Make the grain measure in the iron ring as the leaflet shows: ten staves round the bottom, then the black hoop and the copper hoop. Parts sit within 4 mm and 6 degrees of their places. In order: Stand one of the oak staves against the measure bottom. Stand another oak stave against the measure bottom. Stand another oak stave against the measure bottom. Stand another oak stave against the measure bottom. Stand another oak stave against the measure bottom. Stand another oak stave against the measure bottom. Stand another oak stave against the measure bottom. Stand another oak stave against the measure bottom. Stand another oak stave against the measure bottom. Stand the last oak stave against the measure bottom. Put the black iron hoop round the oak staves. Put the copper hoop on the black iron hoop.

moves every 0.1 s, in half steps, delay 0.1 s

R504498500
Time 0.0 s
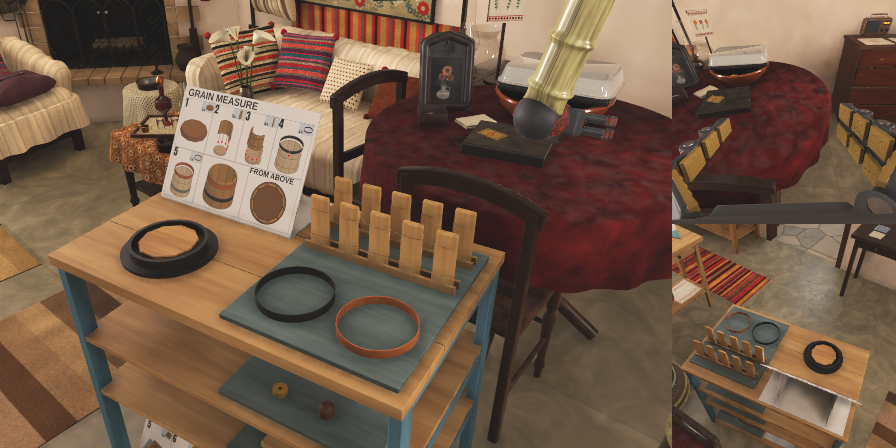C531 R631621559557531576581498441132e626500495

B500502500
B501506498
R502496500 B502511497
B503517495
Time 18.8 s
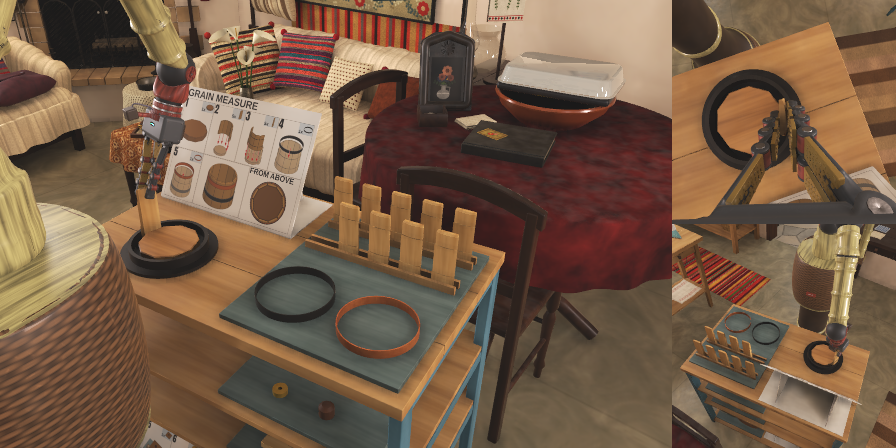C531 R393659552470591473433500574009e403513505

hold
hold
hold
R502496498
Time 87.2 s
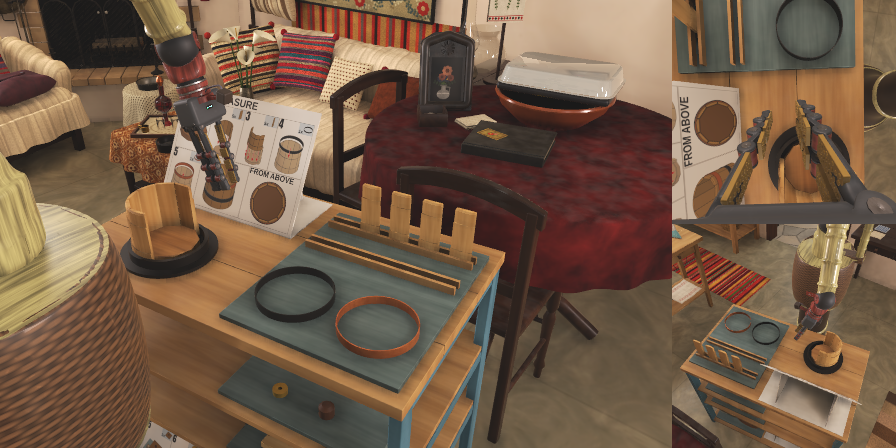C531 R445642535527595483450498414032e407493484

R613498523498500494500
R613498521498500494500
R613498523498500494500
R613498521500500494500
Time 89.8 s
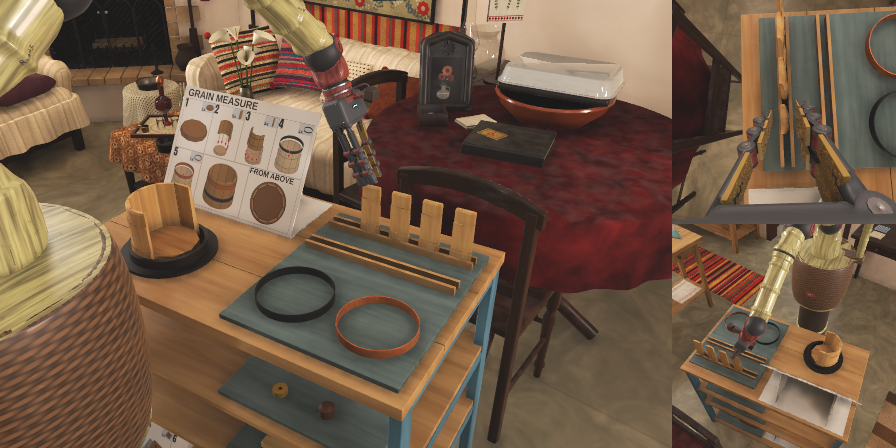C531 R519650551536590477449499414032e445526495

R498538498
R498524498
hold
hold
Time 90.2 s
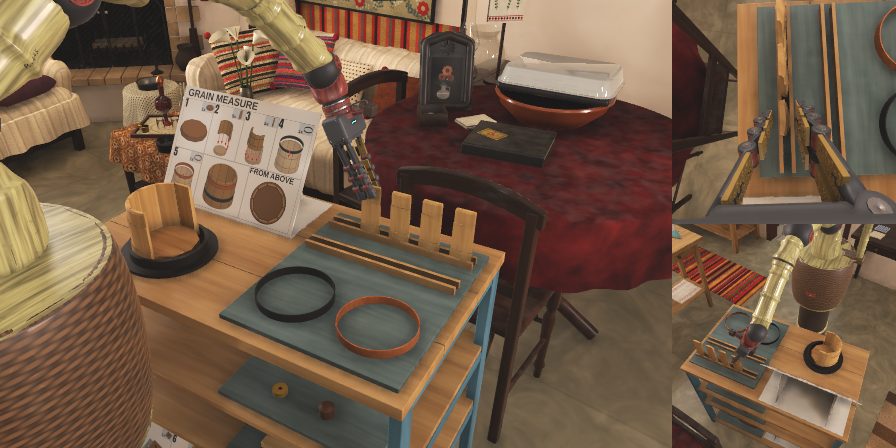C531 R519658551537590477450499414028e445531496

R500496496
R500498496500500500480
hold
hold
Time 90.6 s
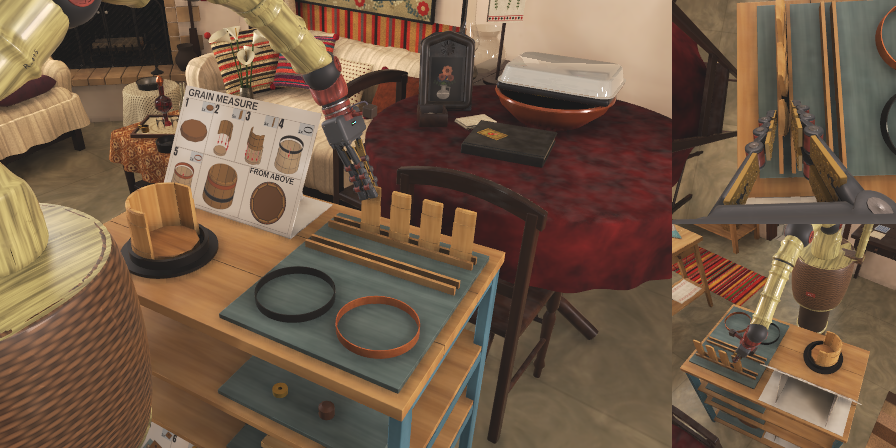C531 R519658551537590478450499414016e445531496

hold
hold
hold
R498492498
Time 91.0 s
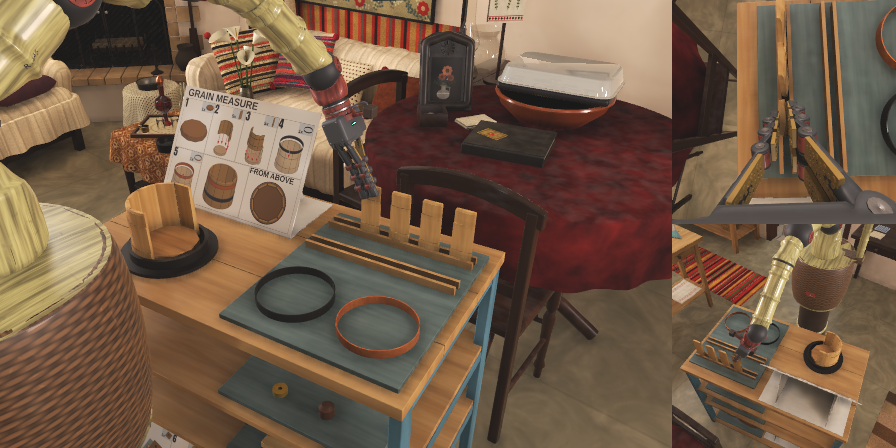C531 R519658551537590477450499414009e445532496

R500476498
R498456496
R488436495502494500500
R474430491502488500500
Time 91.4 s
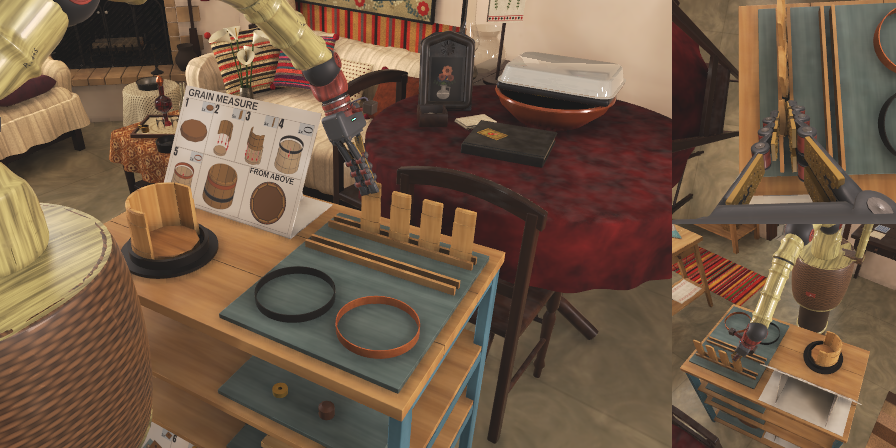C531 R519655551538590478450499413009e445529496

R459442490502476500500
R449462488500466500500
R445482486500460500500
R445488488502460500500
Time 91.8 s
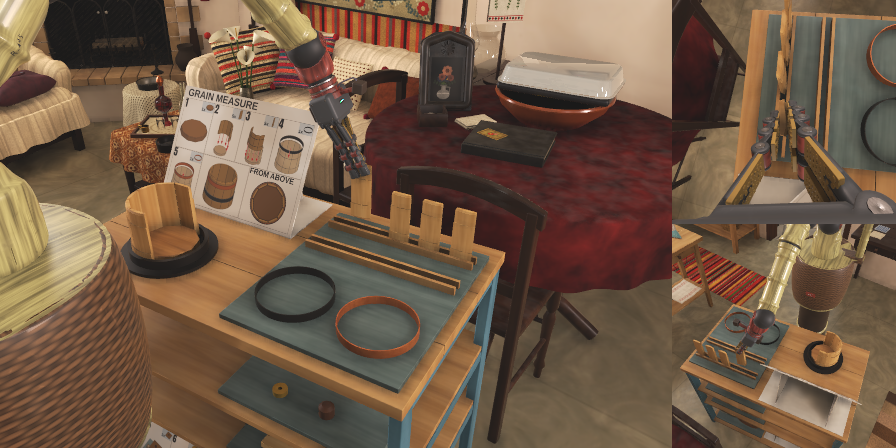C531 R512644550541590485464501407009e439514491

R445494488502462500500
R447496488502460500500
R447496486502460502500
R447498486502460502500
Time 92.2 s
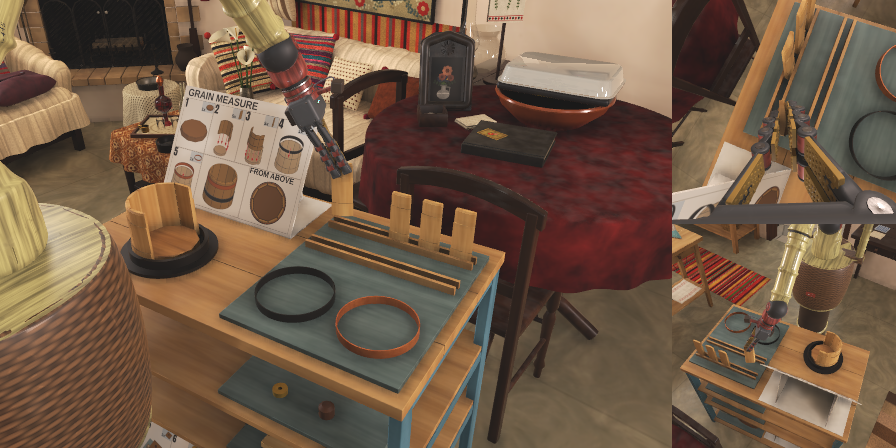C531 R501643548544590498491502400009e432505486

R447498486504460502500
R447498486504460502500
R449498486504460502500
R449498486502460502500
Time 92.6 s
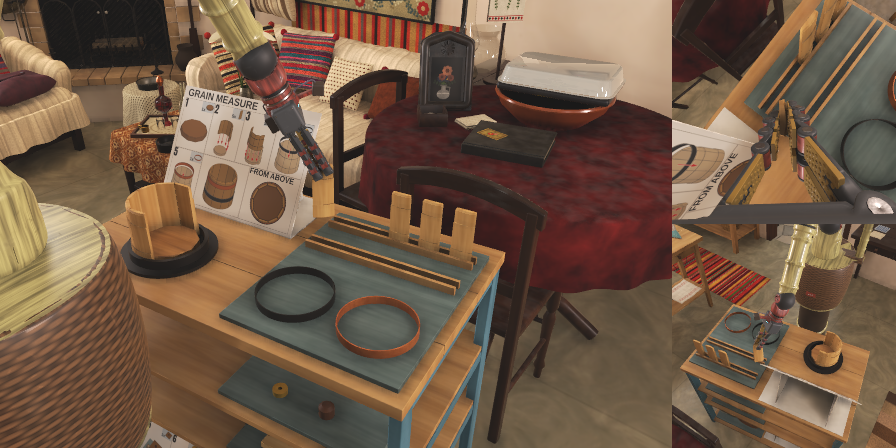C531 R490643546542590512519505402009e428498480

R449500486502460502500
R449498486502460502500
R449498484502460502500
R449498484502460502500
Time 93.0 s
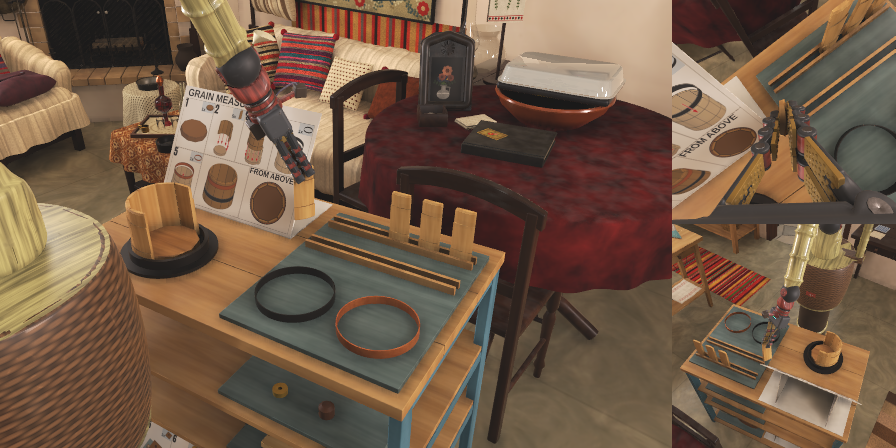C531 R480643544536590525545506411009e424495474

R449498486504460502500
R449500486504460504500
R449500486502460504500
R449500486500458504500
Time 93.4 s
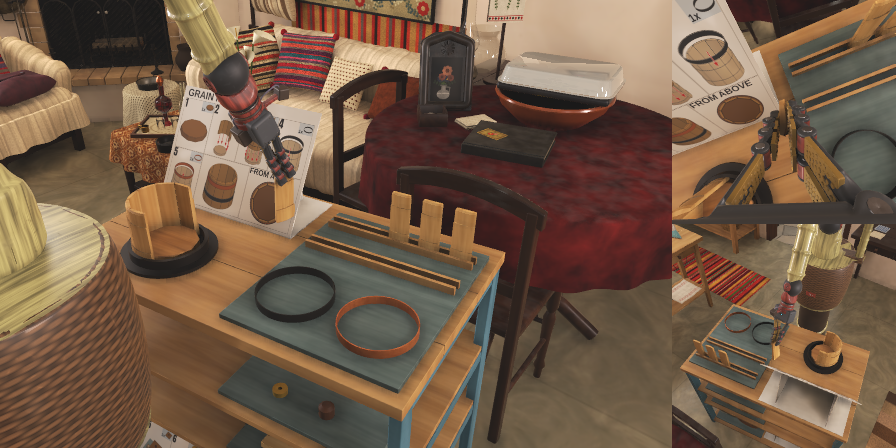C531 R470643542526590535568509427009e422493468

R449500488502458502500
R449500488502460504500
R449498486502460504500
R449498488500460504500
